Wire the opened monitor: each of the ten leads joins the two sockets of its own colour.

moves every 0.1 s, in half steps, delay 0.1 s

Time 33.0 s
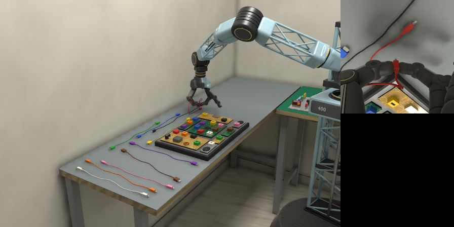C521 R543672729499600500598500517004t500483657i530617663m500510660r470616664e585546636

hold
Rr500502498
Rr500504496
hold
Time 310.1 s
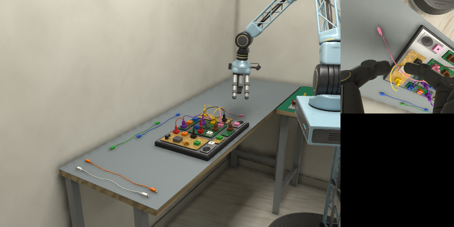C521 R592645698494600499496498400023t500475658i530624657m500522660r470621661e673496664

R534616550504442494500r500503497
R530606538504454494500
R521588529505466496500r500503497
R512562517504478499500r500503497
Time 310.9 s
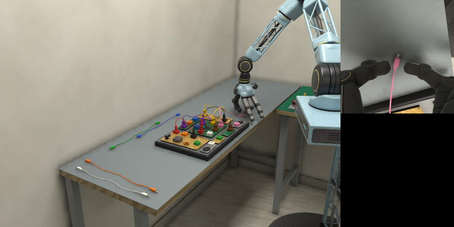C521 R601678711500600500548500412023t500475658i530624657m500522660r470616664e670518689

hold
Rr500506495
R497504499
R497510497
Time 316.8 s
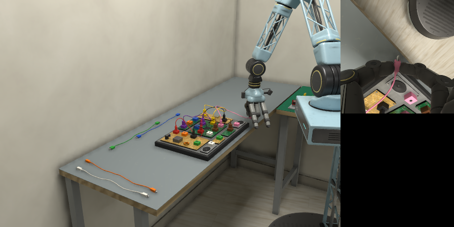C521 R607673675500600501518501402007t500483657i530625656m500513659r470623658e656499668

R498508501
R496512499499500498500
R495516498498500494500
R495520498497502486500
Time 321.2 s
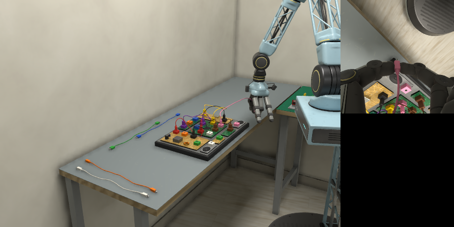C521 R608663672495600498517499401004t500485657i530626656m500513659r470620662e664492657

R416432459490500520500
R417448461490500520500
R429488467492500520500
R448526478494500515500
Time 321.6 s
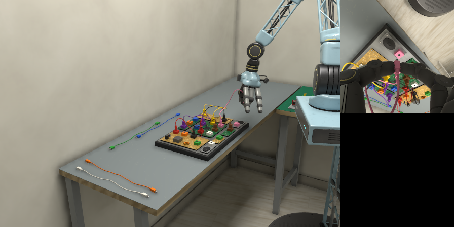C521 R591649664482598493516496401004t500485657i530626656m500512659r470620662e671489652

R470558487e465536565
R485570494498498505500e461540566
R497556497e466530548
R502534499e474514522
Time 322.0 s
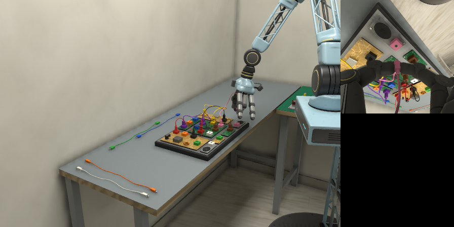C521 R583660661475596490517494402004t500485657i530626656m500512659r470620662e663497665

R502516499e483504506
Re491500499
hold
hold
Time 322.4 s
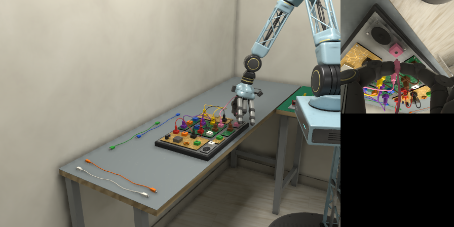C521 R583663660475596490517494402004t500485657i530626656m500512659r470620662e661498666

R498504501
R499510504500502500500
R500516506497502499500
R501520508
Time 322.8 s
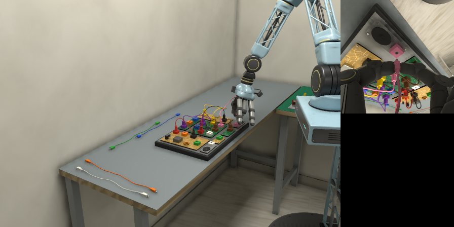C521 R583665661475596490517494402004t500485657i530626656m500512659r470620662e659499668

R500520506
R499516503
R500510500500500500500
R501506502
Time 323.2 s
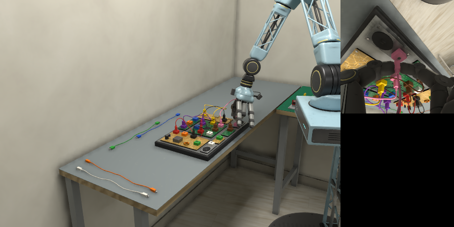C521 R583668662475596489517493402004t500485657i530626656m500512659r470620662e657500670

hold
hold
R500500500
R501496497
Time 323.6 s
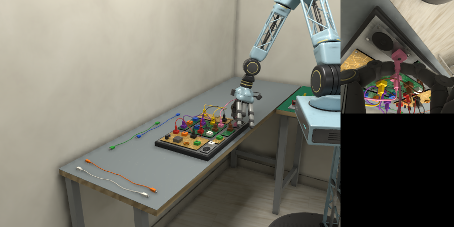C521 R583668662475596489517493402004t500485657i530626656m500513659r470620662e657501670

R502496493
R503498490
R502502493
R499508498
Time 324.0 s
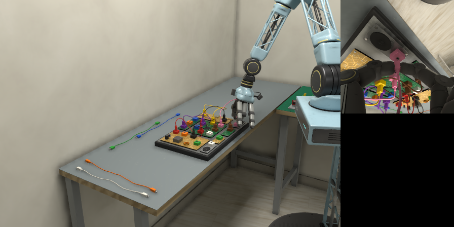C521 R584668661475596489517493402004t500485657i530626656m500513659r470620662e656500669

R500514500
R497518499
R497520499
R497522499
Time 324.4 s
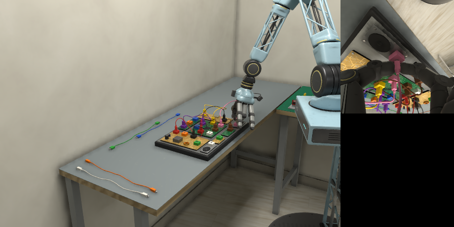C521 R583670661475596489517493402004t500485657i530626656m500513659r470620662e654500669

hold
R499512498
hold
hold
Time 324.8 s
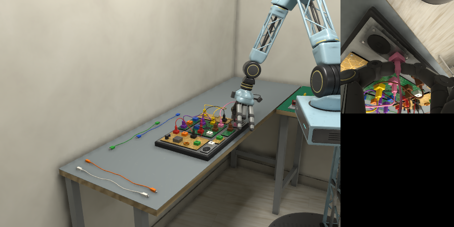C521 R583671661475596489516493402004t500485656i530626656m500513659r470620662e652501670

R499508498t500495502i500499501m500505502r500505495
R499502498t500490502m500510501
Rt500485502m500516501
Rt500481503m500517501
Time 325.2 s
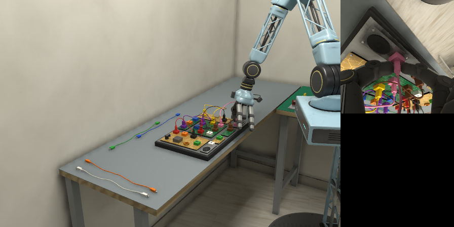C521 R583671660475596489516493402018t500479657i530625656m500521660r470624658e652501670

R500498500t500484503m500508501
R503494501t500487503m500501500
R506484500t500499500
R511474501499500498500t500505499
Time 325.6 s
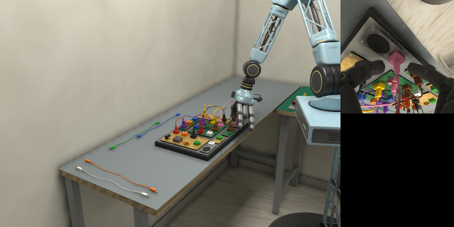C521 R583670660475596489517493402041t500464659i530625656m500529660r470624657e653501669

R513458502502502495500
R518446502503502490500
R520442502506500487500
R520446502506500485500t500501500
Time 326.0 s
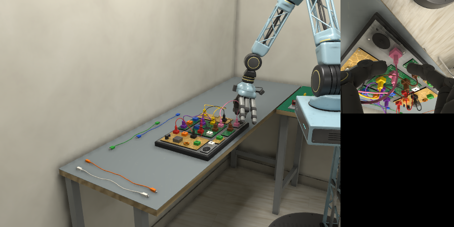C521 R587659661481598492515495401034t500470658i530625656m500528660r470625657e663494661

R513460502504500488500
R508474499501500491500
R504488501
R501496502
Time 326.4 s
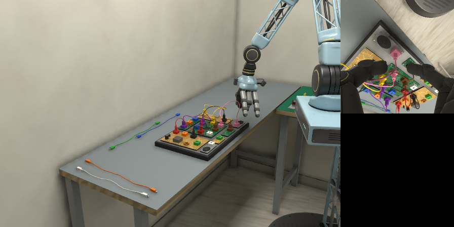C521 R590653661487599494515496401034t500470658i530625656m500528660r470625657e664490655

hold
hold
R499486498t500501500m500498500
R497468497t500505500m500495500
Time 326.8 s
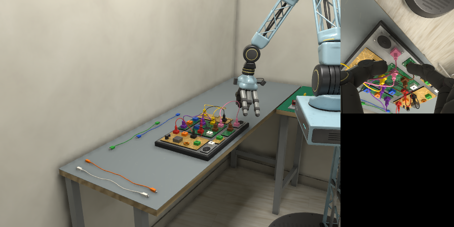C521 R590653661487599494515496401034t500470658i530625656m500528660r470625657e665490655

R490444489500504500500
R479426476499508498500t500500499m500499500
R463420454501512496500t500505497i500496503m500491496r500497503
R448426435501518496500t500499500i500499500m500499500r500501500e483468419
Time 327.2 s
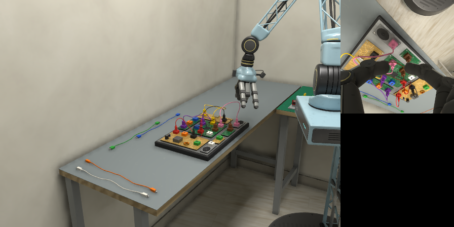C521 R587640658488599495511496401027t500473658i530625657m500524660r470624657e669486645

R440450430499520496500t500501499m500497499r500500501e473480446
R443470433499518496500t500508497i500497503m500488495r500496504e462490469
R443484433498518494500t500501500i500501500m500502501r500499500e456494481
R442490431498518494500t500500501i500501499r500501499e458504506
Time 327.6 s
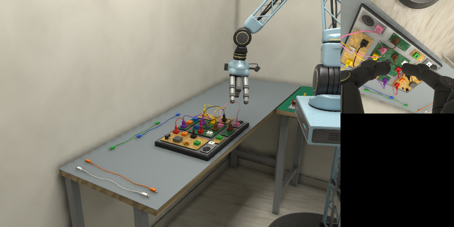C521 R574630642492600497495497400012t500478656i530622659m500514656r470621660e661480630

R442498431497518497500i500502498r500504496e461514535
R446504434497518497500e459520552
R446508436497518497500r500504496e450526557
R446512436498518494500r500505496e444530557
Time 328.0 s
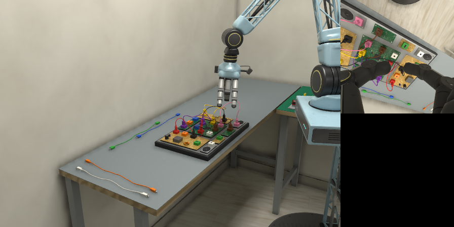C521 R564630629495600497483496402022t500476658i530624657m500522660r470621660e654482636

R447512438499518496500e437534558
R446516436497518497500r500503497e431540558
R443520433497520497500e419550560
R442526429496520495500e411560560
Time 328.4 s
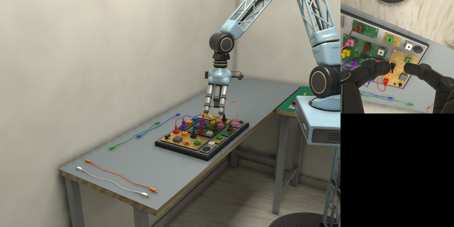C521 R551634614498600496468496405023t500476658i530624657m500522660r470625657e636492651

R442528431496520495500e409560548
R446530434497518497500e411546518
R446530436497518499500e415532491
R446530434497518497500
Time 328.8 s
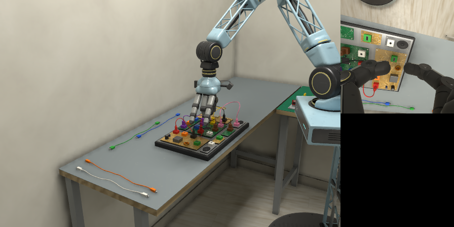C521 R541639601501600495456496410023t500475658i530624657m500522660r470625657e620501656

R442532431497520497500
R439534428495522498500
R435536421495522498500e412542467
R432540418495522498500e409550464
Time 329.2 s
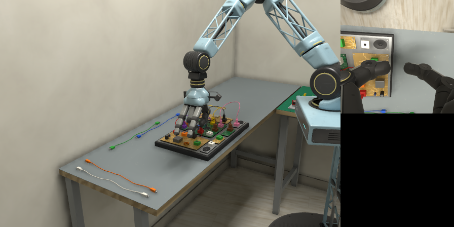C521 R527647583504600491441495419023t500475658i530624657m500522660r470625657e597510648

R426544413495524498500e408554455
R421544407495526498500e408556449
R420544403495528498500
R417546402493528498500
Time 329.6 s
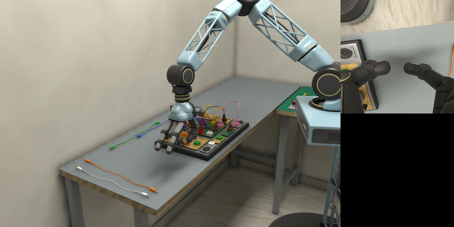C521 R513656566506599488428496430023t500475658i530624657m500522660r470625657e582520641

R417546402491528499500
R418546403491528499500e429570440
R421546405493528498500e434570438
R422546408493528498500e442568435
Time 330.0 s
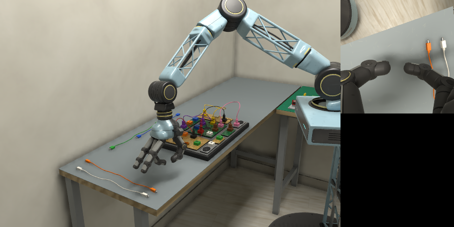C521 R496666545506598482415496447023t500475658i530624657m500522660r470625657e564534626

R433544422492522501500e453560442
R448540440494518502500e465550455
R466530463497512503500
R483520481497506503500
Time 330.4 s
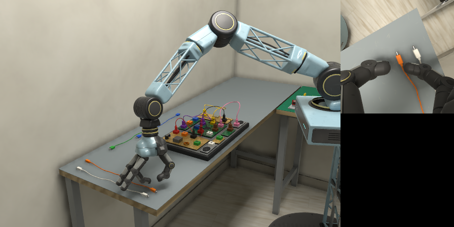C521 R483676529505597478408496461023t500476658i530624657m500522660r470625657e552550612

R492510496
hold
hold
hold
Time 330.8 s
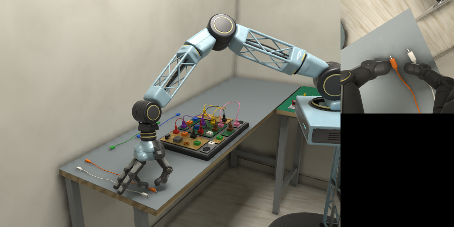C521 R482678528504597477408495462023t500476658i530624657m500522660r470625657e552551612

hold
R503508501500498500500
R503516503500496500500
R503522503500496500500
R503524503500496500500
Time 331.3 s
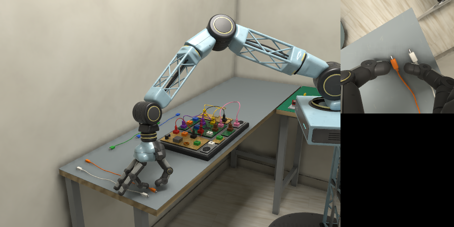C521 R482679528504597477408494461023t500476658i530624657m500522660r470625657e552551612

R503518501
R501510502
R500502500
hold
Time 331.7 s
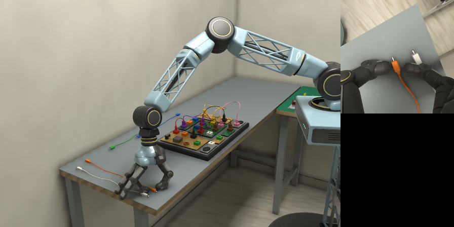C521 R482683529504597477409494459023t500476658i530624657m500522660r470625657e551554612

hold
Rt500503500m500497500
Rt500505500m500496500
Rm500496500
Rt500504500m500496500
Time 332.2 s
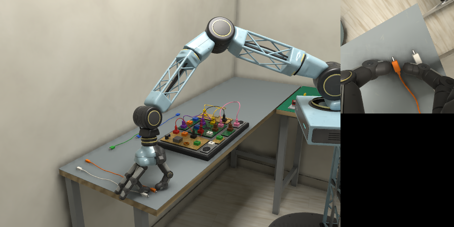C521 R482683529504597477409494459018t500478657i530624657m500519660r470625657e551554612

Rt500503500m500496500
Rt500503500m500496500
Rt500503500m500496500
Rt500501500m500495500
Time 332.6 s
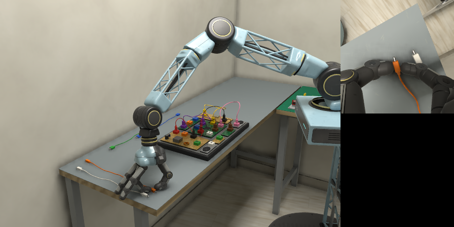C521 R482683529504597477409495459010t500481658i530624657m500515660r470625657e551554612

R500502500t500500499i500500501m500499499r500499501
Rt500502498i500496504m500496497r500494505
Ri500493506r500493506
Rt500504499i500493506m500495498r500493506
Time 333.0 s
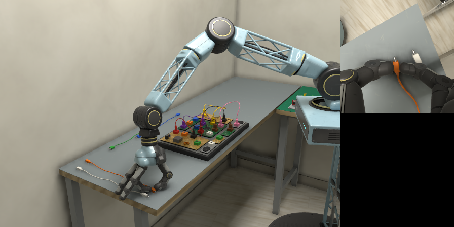C521 R482683529504597477409494459008t500482657i530623659m500514659r470622659e551554612

Rt500502500i500492506m500498500r500492506
Rt500501500i500492506m500499501r500492506
Rm500499500r500492505
R501500502500500500500i500495504m500498499r500493505
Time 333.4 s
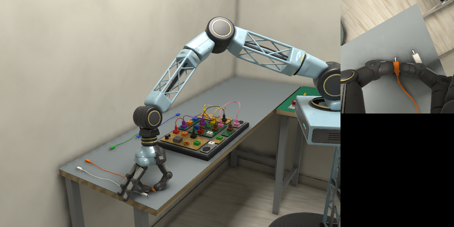C521 R482683529504597477409494459008t500482657i530613666m500514660r470616664e551554612

Rt500502499i500496502m500497498r500492505
Ri500504497r500504497
R502502499i500504497m500497499
hold
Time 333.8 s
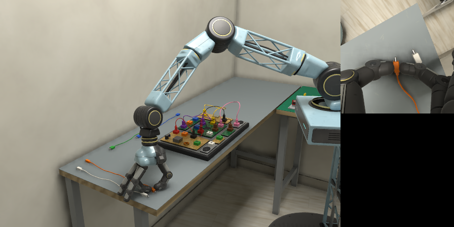C521 R482683529503597477409494459007t500482657i530611667m500513659r470616664e551553612

Ri500504497r500504497
Ri500504497r500504497
R500500500i500504497r500504497
Ri500504497r500504497
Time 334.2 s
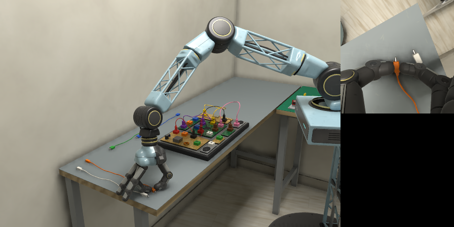C521 R482683529504597477409494459007t500483657i530617663m500513659r470622659e551553612

hold
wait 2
R500494500i500507494r500502498
R503486501
R512472511501502502500
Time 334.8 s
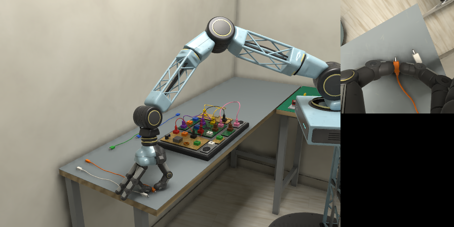C521 R482683529504597477409494459007t500483657i530623659m500513659r470623658e551553612

R524460521503504501500
R547454539504506501500
R566456556508508499500
R584464571511510501500e557412531
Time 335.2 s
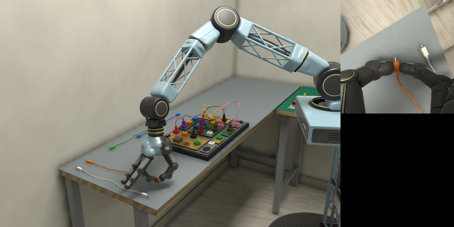C521 R489675535502598479408494462007t500483657i530626656m500513660r470623658e556544615

R595474579511510501500e563414529
R601486586512512498500e564418520
R602492588512512498500e565422511
R601494586512512498500e566426507
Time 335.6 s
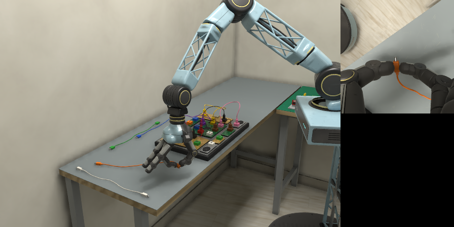C521 R512670555499599488404496471007t500483657i530626656m500513660r470623658e572520621

R601494586512512498500e564432501
R597496585514512497500e561440498
R590500577512512498500e551450495
R570508563509510497500
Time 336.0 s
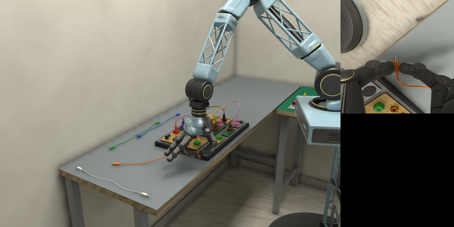C521 R532669573499600497402498479007t500483657i530626656m500513660r470623658e586507621

R550514546508506497500
R526518527
R511514513
R504508505
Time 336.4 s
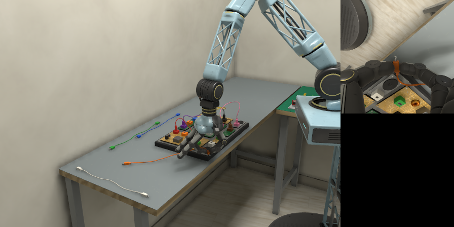C521 R539672579499600500402499482007t500483657i530626656m500513660r470623658e588505620

hold
hold
hold
Rt500501500i500498502m500498499r500501499
Rt500503499i500494505m500496498r500497502
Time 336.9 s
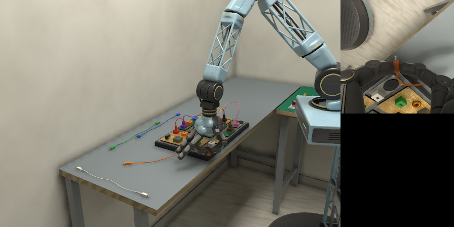C521 R539672580500600500402500482007t500483657i530626656m500513660r470623658e587505620

R500500500i500491507r500494505
Ri500492507r500494505
Ri500492506r500496503
Ri500492506
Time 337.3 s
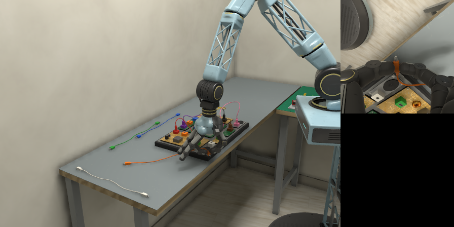C521 R539672580500600500402500482007t500483657i530618662m500513659r470615665e587505620

Ri500502498r500502499
Ri500504497r500502499
hold
Ri500504497r500502499
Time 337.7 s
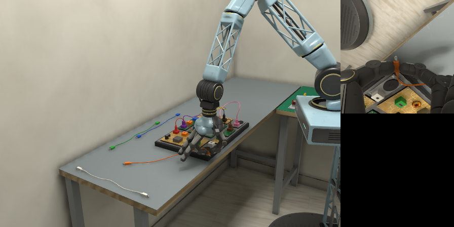C521 R539672580500600500402500482007t500483657i530617663m500513659r470613666e587505620

Ri500504497
Ri500504497r500502499
Rr500502499
hold
hold
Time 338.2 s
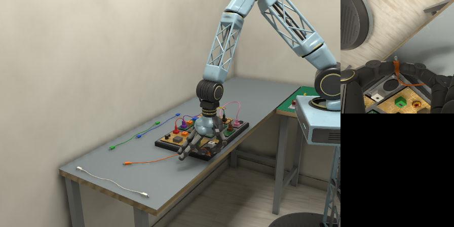C521 R539672580500600500402500482007t500483657i530622660m500513659r470615665e587505620

hold
R500504500500502500500i500505496r500511490
R501508502
R501514504498500501500
R501518504496500499500
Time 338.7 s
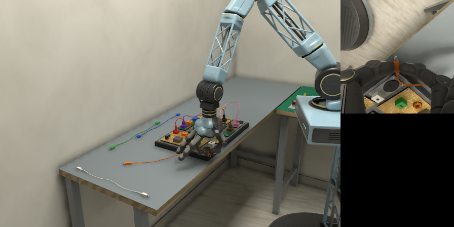C521 R540674580500600499402500483007t500483657i530625657m500513659r470625656e586506620

R502522506487500500500
R502522506479500501500
R502520506471502502500e503536596
R501514504465502502500e511544611
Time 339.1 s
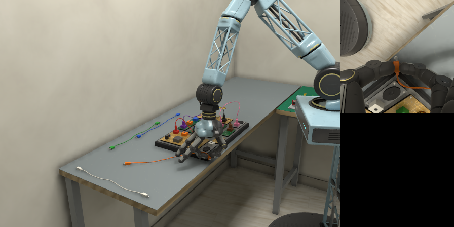C521 R540678580500599489402498483006t500483657i530625657m500513659r470626655e585510627

R501514504464502500500e515554622
R499512504464502500500e520566631
R499510504468502500500e521566617
R499508504475502502500e519552586
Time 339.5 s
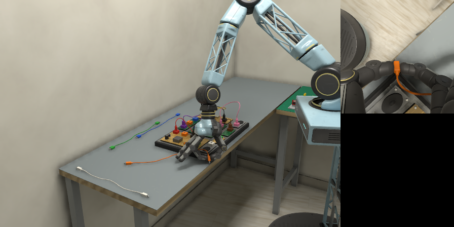C521 R540680580500594465401494485007t500483657i530625657m500513659r470626655e587520650

R498504501485502501500e511532551
hold
hold
R500502500498500501500
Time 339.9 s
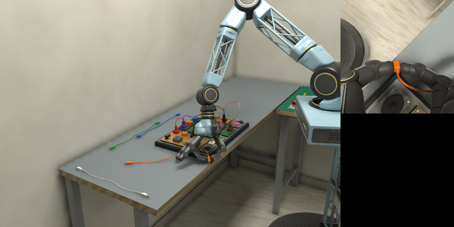C521 R540681580499591458401493487007t500483657i530625657m500513659r470626655e589527661

hold
hold
Rt500506497i500498502m500490495r500497503
R502500499t500514493i500495504m500479487r500495505
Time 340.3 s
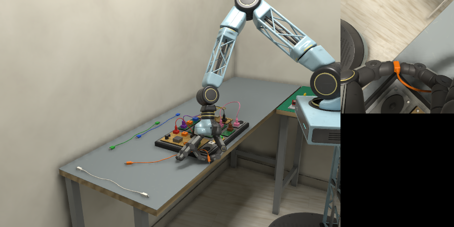C521 R540681580499590457401492487006t500483657i530625657m500513659r470626656e590527662

R502496495502500499500t500521486i500491507m500468476r500493506
R502490489506498500500t500521487i500492507m500469477r500493506
R504482480517498500500t500518489i500492506m500473482r500492506e488450428
R505474471525498500500t500514492i500492506m500477486r500492506e485432389
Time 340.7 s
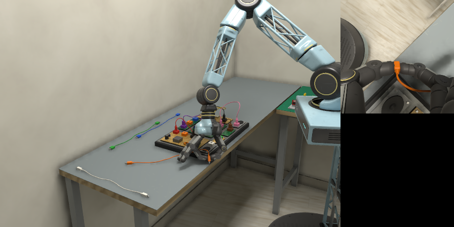C521 R540680579499592460401493486004t500485657i530617664m500512659r470619662e589525659

R504474469532498500500t500511494i500492505m500481490r500492506e485428370
R504478473534498499500t500514492i500492505m500478487r500492505e489438370
R503480478534498499500t500516490i500492505m500475484r500492505e492450380
R504480480532498500500t500518489i500492505m500472481r500492505e496460389
